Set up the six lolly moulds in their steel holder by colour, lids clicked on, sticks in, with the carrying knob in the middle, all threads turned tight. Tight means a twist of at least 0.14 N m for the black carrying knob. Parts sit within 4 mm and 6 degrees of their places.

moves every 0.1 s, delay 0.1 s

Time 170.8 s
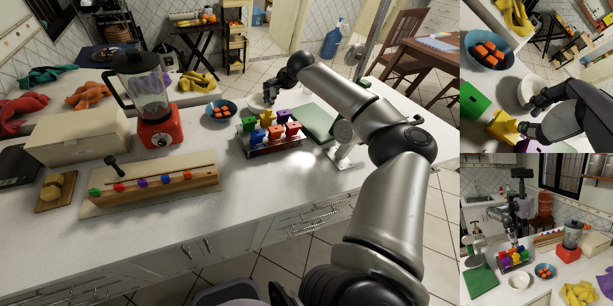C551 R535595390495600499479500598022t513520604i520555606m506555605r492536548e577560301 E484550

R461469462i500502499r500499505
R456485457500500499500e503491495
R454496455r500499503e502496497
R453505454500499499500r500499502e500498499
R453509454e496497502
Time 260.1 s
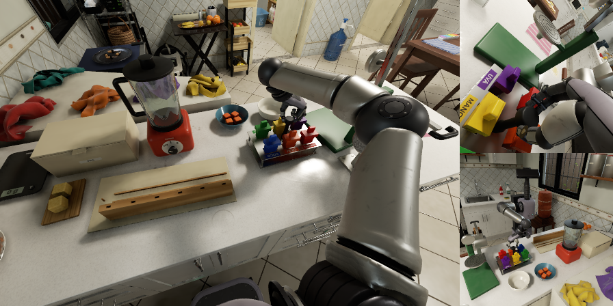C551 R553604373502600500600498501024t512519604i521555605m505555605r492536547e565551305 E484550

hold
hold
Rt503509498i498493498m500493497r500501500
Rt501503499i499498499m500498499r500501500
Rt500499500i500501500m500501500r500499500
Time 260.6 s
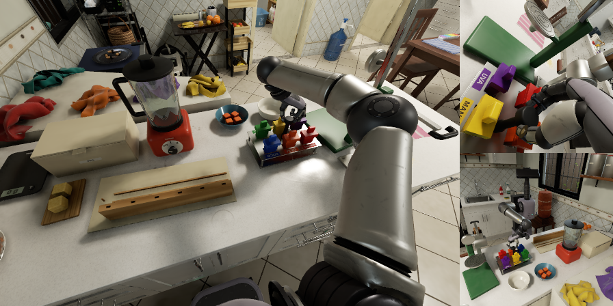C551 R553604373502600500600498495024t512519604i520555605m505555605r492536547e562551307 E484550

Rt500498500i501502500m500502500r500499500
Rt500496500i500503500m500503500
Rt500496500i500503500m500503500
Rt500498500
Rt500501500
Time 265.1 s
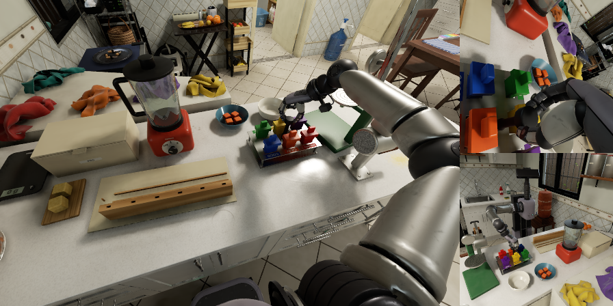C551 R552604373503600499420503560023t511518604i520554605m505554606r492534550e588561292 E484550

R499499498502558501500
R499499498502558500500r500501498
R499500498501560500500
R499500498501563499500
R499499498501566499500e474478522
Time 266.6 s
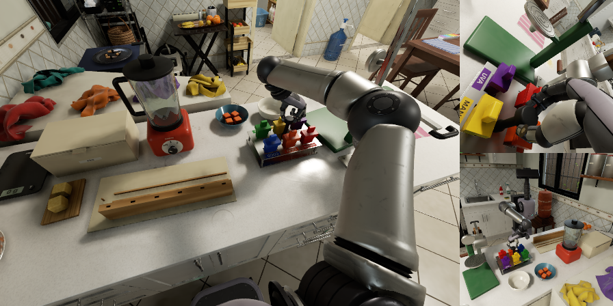C551 R553604373502600500600498495023t512519605i521555605m505555606r492536546e562549306 E484550

hold
Rt502507499i499495499m500495499
Rt499500500i500500499m500499500
Rt500498500i500501500m500501500
Rt500497500i500502500m500503500
Rt500496500i500503500m500503499
Rt500496500i500506500m500506499r500499502
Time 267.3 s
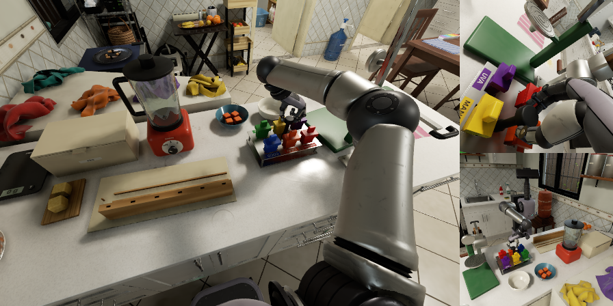C551 R553604373502600500600498495030t512516605i521559606m505559606r492536546e561549306 E484550

Rt500499500i499506499m500506499r500498505
Ri499503500r500497505
Ri499500500m500501500r500498505
Rr500500505
R499499499500488500500
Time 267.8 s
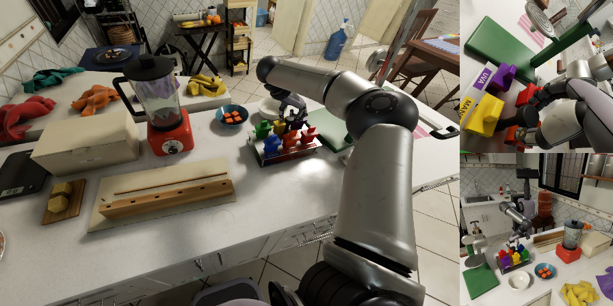C551 R553604373502600500600498495036t512515605i520563606m505564605r492533552e561549306 E484550

R500499499499466500500m500499500e529496485
R500499499499446500500
R500499498499436500500
R499499498499434501500e552510467
R497499499499434501500t500501500
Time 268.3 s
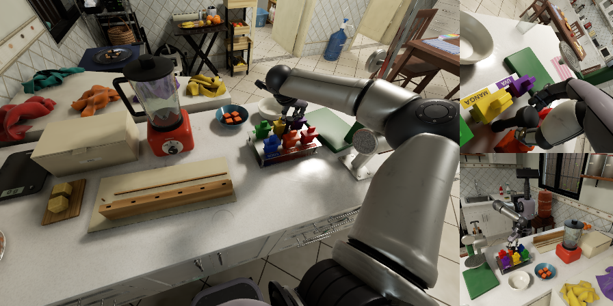C551 R553604373502600499582499557035t512515605i520563606m505563605r492534555e574548299 E484550

R498499500499434500500
R498499500499434500500
R498499499499435500500
R499499499500438500500
R499498500500441500500e508517496
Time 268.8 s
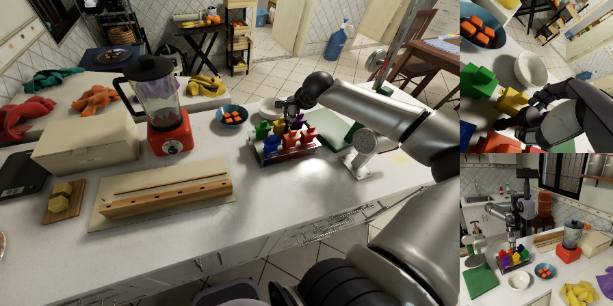C551 R552605373502600498494502600034t512516605i520563606m505563605r492534555e591557287 E484550

R499499500500442500500
R499499500499442500500
R499499500499439500500
R498499499499436501500
R497499499500435501500
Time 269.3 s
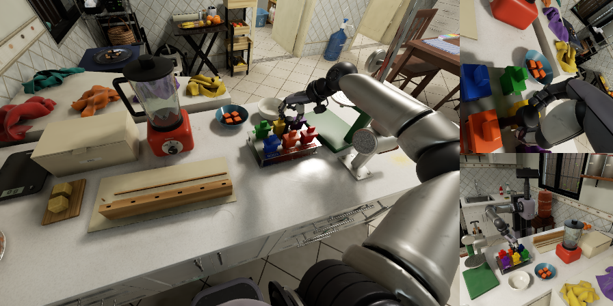C551 R553605373503600498417503556034t512516605i520563606m505563605r492534555e590561289 E484550

R497498499500437501500
R497498499500453501500
R497498499500475501500
R499499498
R500499498500498500500
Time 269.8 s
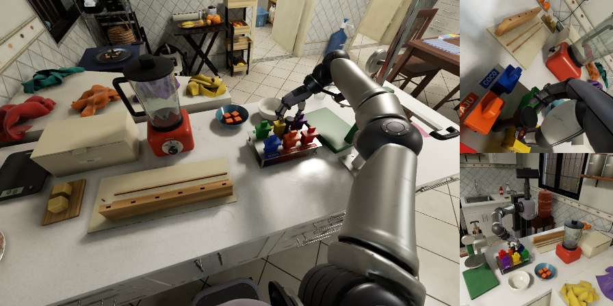C551 R552604373502600500401502488035t513515605i520563606m505563605r492534555e572562305 E484550

R500499498
hold
Rt500503500i500497500m500498500
Rt500501500i500494500m500495500
Ri500494500
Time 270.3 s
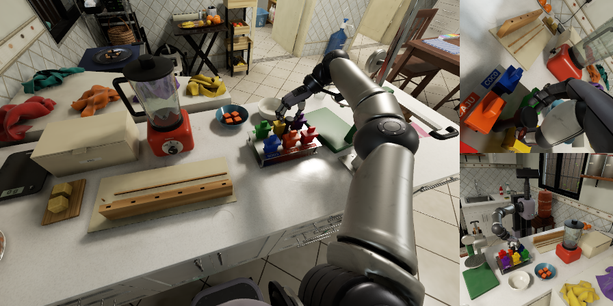C551 R552604373502600499401502487033t512516605i520561606m505562605r492534555e571562306 E484550

Ri500494500m500495500
Ri500494500m500495500
Ri500494500m500495500
Ri500499500m500495500
Ri500500499m500495500
Rt501508499i499495499m500498499
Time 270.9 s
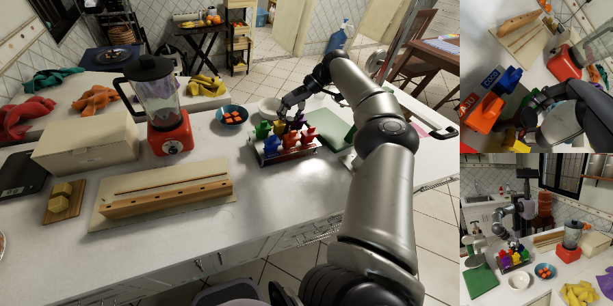C551 R552604373502600499401502487027t512515605i520555606m505554606r492534555e571562306 E484550

Rt501513498i499491498m500497498r500500498
R500499499500501500500t501513497m500496497
R500499499501515500500r500500497
R500499499501535499500e540496473
R500499499501551499500m500495498r500500498
R500499499502557500500t502513497i498491497m500494498r500500498
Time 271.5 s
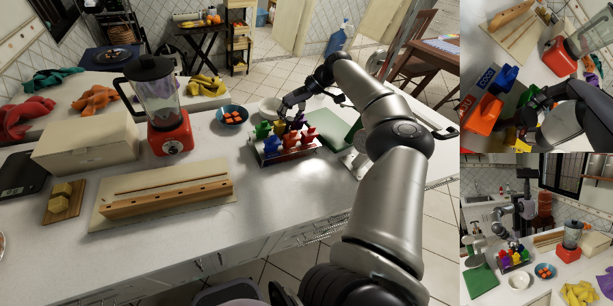C551 R552604373503600499401503512024t512517604i521554606m505554605r492534552e582561298 E484550

R500499499502559500500t503514497i498490496m500493497r500500498
R500499499502559501500t503515497r500500498e527501470
R499499498502559501500i498490497r500500498
R499499498502560500500r500500498
R499499498502560500500t504515497r500501498
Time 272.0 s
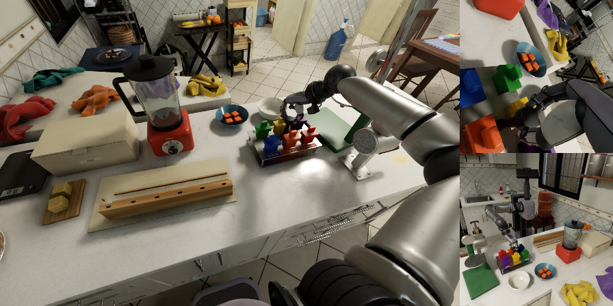C551 R553604373502600499441502581024t511518604i520554605m505554605r492534550e593560286 E484550

R499499498502560500500e492486505
R499499498502559499500
R499499498502560499500
R499499498501560499500t505513497i498489497m499491497r500501499e468478525
R498499498501560499500
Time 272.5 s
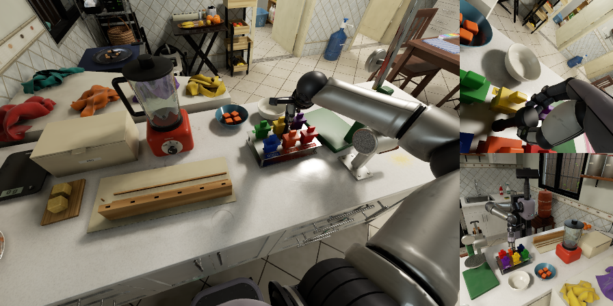C551 R552604373501600499529500596024t511519604i520555606m506555605r492535548e588553288 E484550

R498499498501560499500
R498499498501560499500
R497499498501560499500e453498529
R497499498501559499500
R496499498501545499500
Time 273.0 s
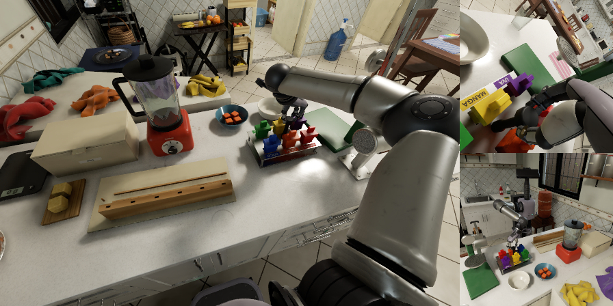C551 R553604373501600500594499534024t512518604i520555606m505554605r492536547e570547301 E484550

R496499498500525499500
hold
hold
hold
R498499499
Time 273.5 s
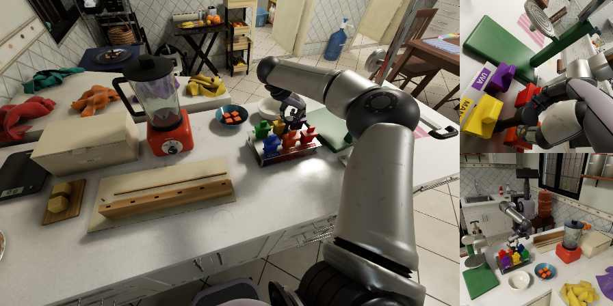C551 R553604373502600500600498495024t513518604i520555606m505555605r492536547e561549306 E484550

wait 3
Rt502510498i499491497m500494498
Rt501504499i500497499m500498499
Rt500499500i500501500m500501500
Rt500498500i500502500m500502500
Rt500497500i499503500m500503500
Rt500495500i499504500m500504500
Rt500498500i499508499m500506499r500499504
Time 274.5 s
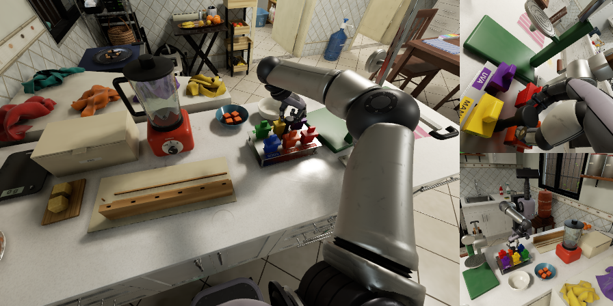C551 R553604373502600499600498495030t512516604i520558606m505558605r492536547e561549306 E484550

Rt500501500i500506499m500505500
Ri500502499r500499504
Rm501501500r500499505
R500499499500497500500
R499499499500480500500r500499504
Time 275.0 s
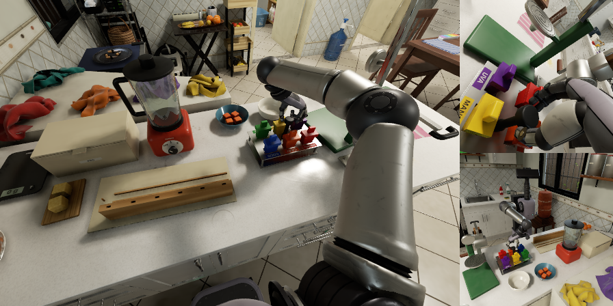C551 R553604373502600499600498495035t513516604i520563605m505563605r492534553e561549306 E484550

R498499500500460500500
R498499499500446500500e542495476
R499498498499442500500
R499499499499441500500
R498499500499441500500e544516471
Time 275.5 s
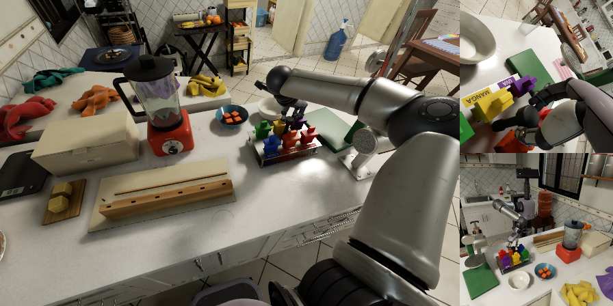C551 R553605373502600499581499558034t513516604i520563605m506563605r492533555e574547299 E484550

R497499499499441500500
R498499499499442500500
R499499499499441500500
R499499499499441500500
R499498500499441500500
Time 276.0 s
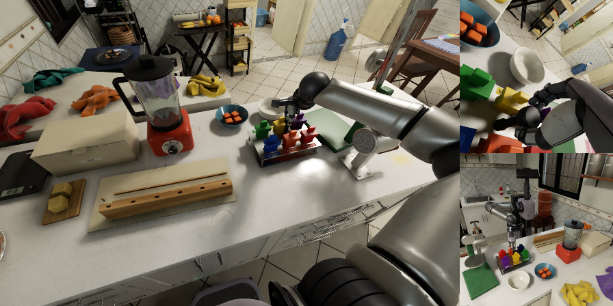C551 R552605373502600499503501600034t513516604i520563605m506563605r492533555e590555287 E484550

R499499500500441500500
R499499500500441500500
R499499500500441501500
R498499499499440501500e478505527
R497499499499440501500
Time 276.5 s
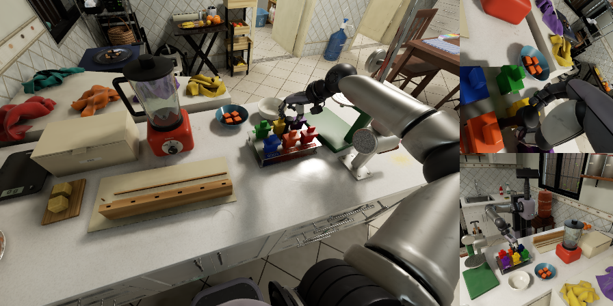C551 R553604373503600499423503564034t513516604i520563605m506563605r492533555e591559288 E484550

R497499499499441501500
R497499499500444501500
R498499499500460501500
hold
R500498498
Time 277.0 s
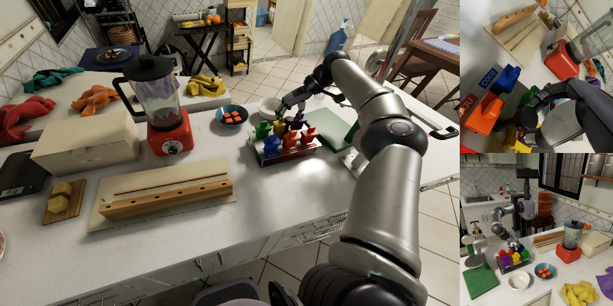C551 R552605373501600499401501488035t513515604i520563605m506563605r492533555e572562305 E484550

R500498498
hold
Rt500503500i500497500m500497500
Rt500505500i500496500m500495500
Rt500500501i500496500
Rt500499500i500496500m500495500
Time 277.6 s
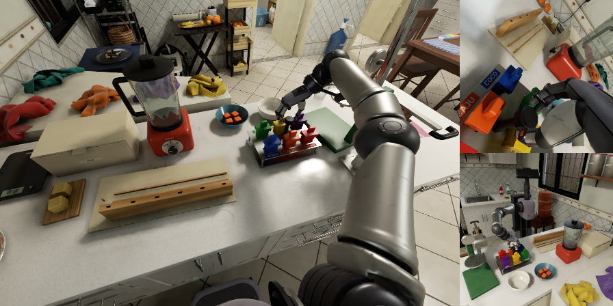C551 R552604373502600499401502488032t513516604i520561605m506561605r492533555e571562305 E484550

Ri500496500m500495500
Ri500496500
Ri500496500m500495500
Ri500496500m499500500
Rt500501500i500499500
Rt500507499i500498499m500498499r500500499
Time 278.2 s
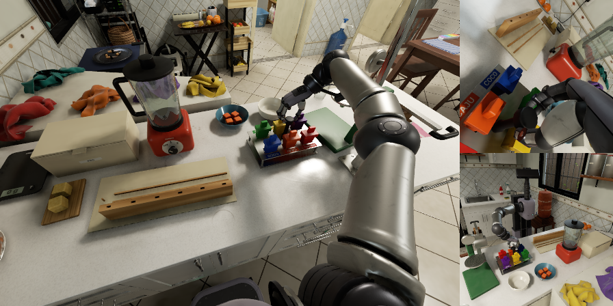C551 R552604373502600499401502488028t512515604i520555605m505555605r492533555e571562306 E484550

Rt501512498i500496498m500495498r500500498
Rt501509499i500497499m500496499r500500497
R499499499500502500500t501509499i499496499m500495499
R500499499501519499500i499495499m500495498r500500498
R500499499501539499500t501511498i499494499m500494498r500500498
R500499498502555500500r500500498e553496456
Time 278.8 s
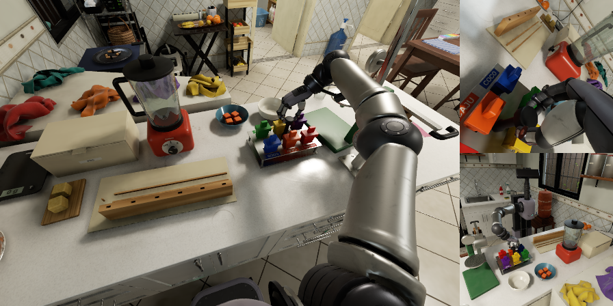C551 R552604373502600499400502494025t513517604i520555605m505554605r492534552e574561304 E484550

R500499498502563501500t501512498i499493499m500493498r500500498
R499499499502563501500t502513497i499492498r500500498
R499499499502560501500t503514497m499491497r500500498e521490471
R499500498502557501500r500501498
R499500498502556500500
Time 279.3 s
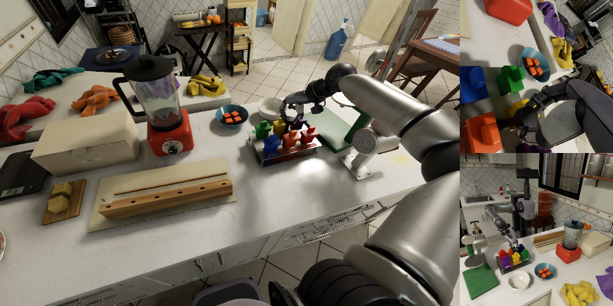C551 R552604373503600499440502580024t511518604i520554605m505554605r492534549e592557286 E484550

R498500498501556500500
R498499498501558500500
R499499498501561500500t505513497r500501499
R499499498502564499500
R499499498502566499500e454473527
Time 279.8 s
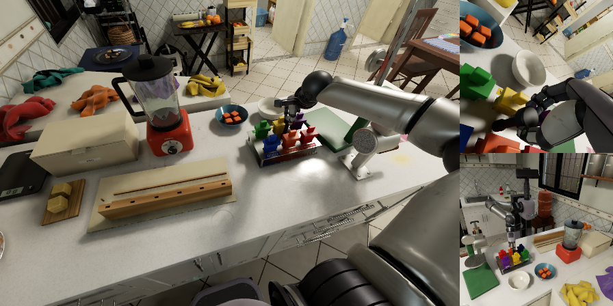C551 R552604373501600499516501599023t511518604i520555605m504555606r492535548e587547286 E484550

R498499498502567499500
R498500498501567499500
R497500498501567499500e446502534
R497499498501566499500
R496499499501548499500
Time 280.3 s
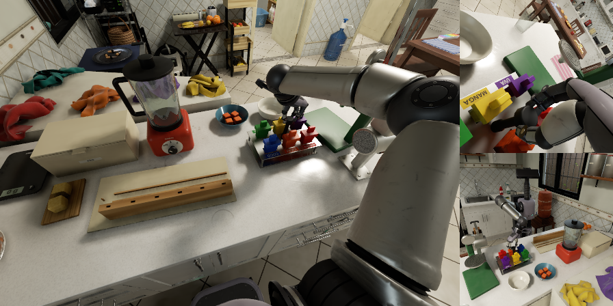C551 R553604373501600500593499537023t513518604i520555606m504554606r492535547e565539299 E484550

R496499499500526499500
hold
hold
hold
Rt501508499i499494499m500495498
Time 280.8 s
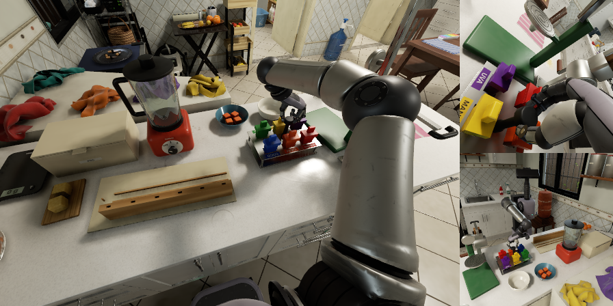C551 R553604373502600499600498495024t513518604i520556606m504554606r492535547e556543305 E484550

Rt500501500i500499500m500499500
Rt500499500i500501500m500501500
Rt500497500i500502500m500502500
Rt500496500i500503500m500503500
Rt500496500i500504500m500503500
Rt500499500i500503499m500503499
Rt500501500
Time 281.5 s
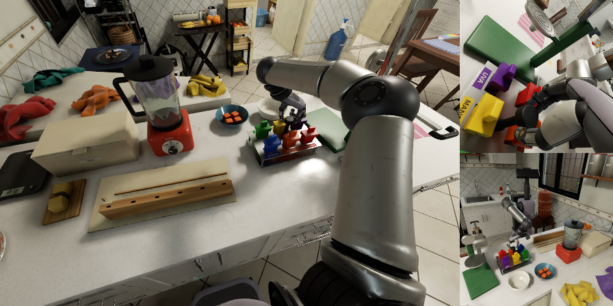C551 R553604373502600499600498495032t513515604i521560606m504559606r492535547e556543305 E484550

hold
hold
R499499499500491500500i500502500m500503500r500499503
R500499499500470500500r500499504e524492487
R500499499500450500500i499501500m501502500r500499506
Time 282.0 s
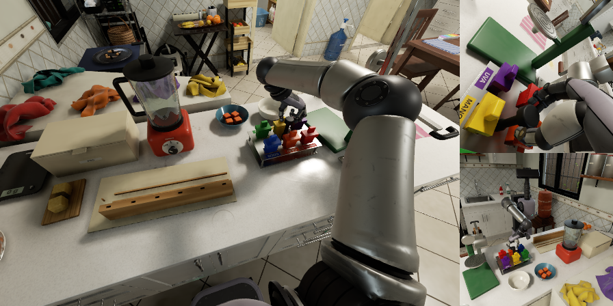C551 R553605373502600499600498502034t513516604i521562605m504562605r492535549e556543305 E484550

R500499499499438501500r500499505
R499499498499435500500e553501468
R498499499499434500500r500500502
R498499499499434500500
R498499500499435500500r500500501e546528473
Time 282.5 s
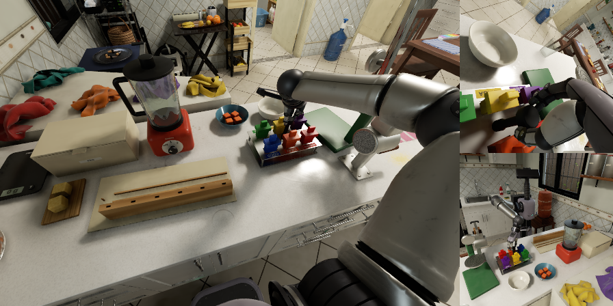C551 R553604373502600499556499583035t513516604i520563605m505563605r492534555e576541293 E484550

R498499499499437500500
R498499500499440500500
R499499500500443500500
R499499500500444500500
R499499499500444500500e500521511
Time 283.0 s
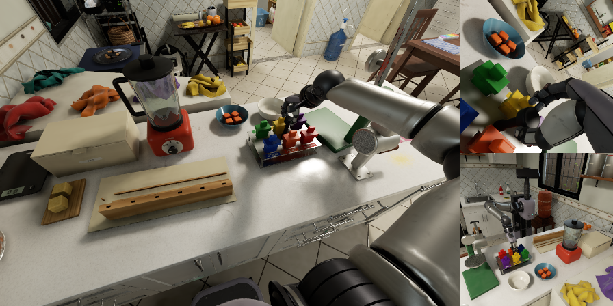C551 R552605373502600499466502594035t513516604i520563605m505563605r492534555e591553285 E484550

R499499499499442500500
R499500499499439500500
R498499499499436501500
R497499499499436501500
R497498499500444501500
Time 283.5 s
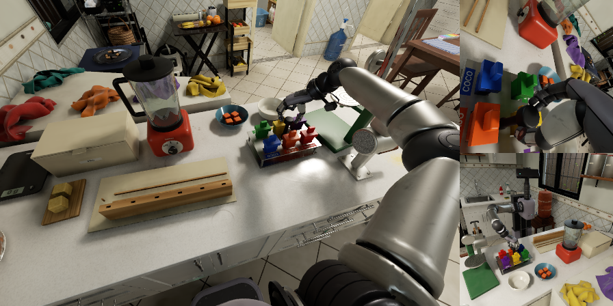C551 R553605373503600499404503529035t513516604i520563605m505563605r492534555e585558294 E484550

R497499499500464501500
hold
hold
hold
Rt499501500
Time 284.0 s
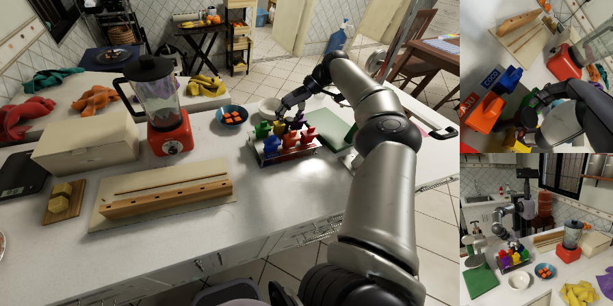C551 R552605373502600499401502487035t513515604i520563605m505563605r492534555e571561305 E484550

Rt500505500i500496500m500495500
hold
Rt500499500i500496500m500495500
Rt500499500i500496500m500495500
Ri500496500m500495500
Ri500496500m500495500
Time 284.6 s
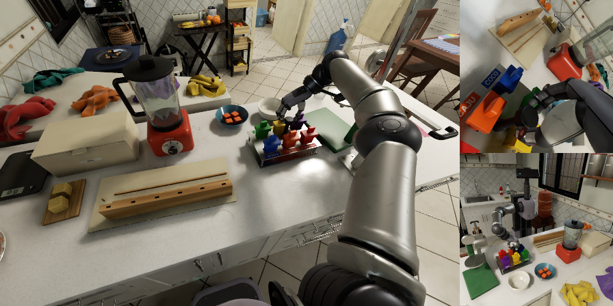C551 R552605373502600499401502488030t513516605i520558605m505557605r492534555e571561305 E484550

Ri500496500m500495500
Ri500495500m500500499
Rt500503500i500499500m500498499
Rt500509499i500498499m500496498r500500499
Rt501513498i499497498m500494498r500500497
Rt500511498i499496498
R499499499501506500500t500511498i499494499m500493498
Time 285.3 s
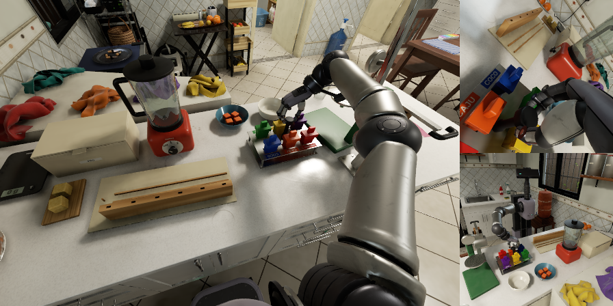C551 R552605373502600499401502488025t513517605i520555605m505554605r492534554e571561305 E484550

R500499499501524500500r500500498
R500499499501544500500r500500498e546495465
R500499499501558500500t501511498r500500498
R500499499502564500500t502513497i499494498m499492497r500500498
R499499499502564500500t503514497i499493498m499491497r500500498e529488463
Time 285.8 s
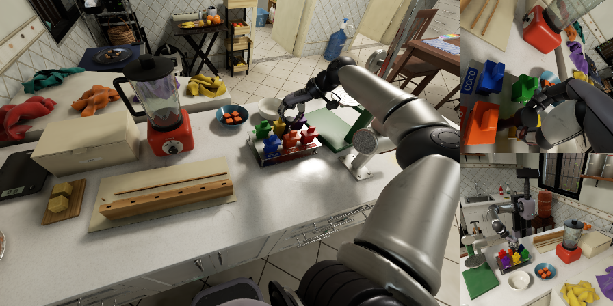C551 R552605373503600499409503541024t512517604i520555606m506554606r492534551e584559296 E484550

R498499499503562501500t503515497r500500498e512471472
R498499499502559501500m499490496r500501498e491450482
R499499498502557500500e469434491
R500499498501557500500
R500499497501558500500
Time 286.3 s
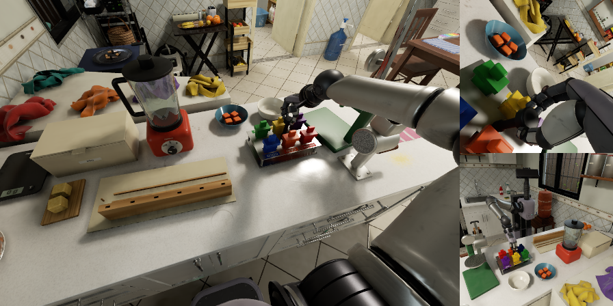C551 R552605373502600499479501598024t511517604i520554605m505554606r492535548e586543285 E484550

R500499497501559500500t505515497r499501499
R499499497502562499500e429471518
R499499498502564498500
R498499498502566498500t504513497i499491497r500501500
R498499498501567499500e449514530
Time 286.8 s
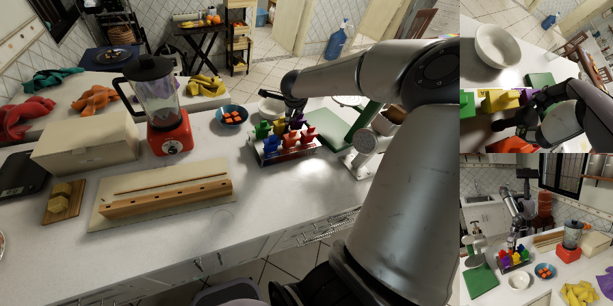C551 R553605373501600499567500575024t513518605i520555606m505554606r491536547e558524290 E484550

R497499498501567499500
R496499498501562499500
R495499498501541499500
R495499499501520500500
R496499499
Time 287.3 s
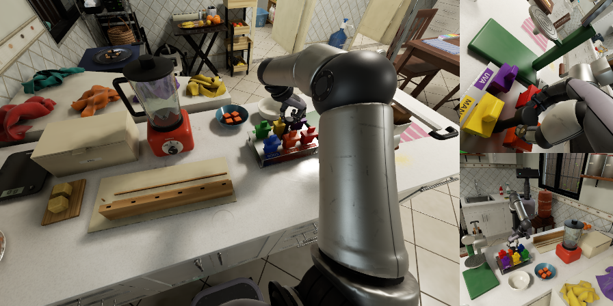C551 R553605372502600500600498498024t513518604i520555605m505554606r491536547e540533302 E484550

R496499499500501500500
Rt501514497
Rt500510498i499494498m500494497
Rt500503500i500498500m500498500
Rt500499500i500501500m500501500
Rt500497500i500502500m500502500
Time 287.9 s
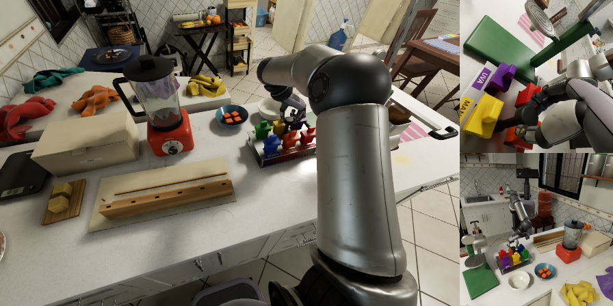C551 R553605373502600500600498495025t514518605i520556606m505555606r491536547e539534303 E484550

Rt500496500i500503500m500503500
Rt500495500i500503500m500503500
Rt500498500i500503500
Rt501500500m500502499
Rt500501500
hold
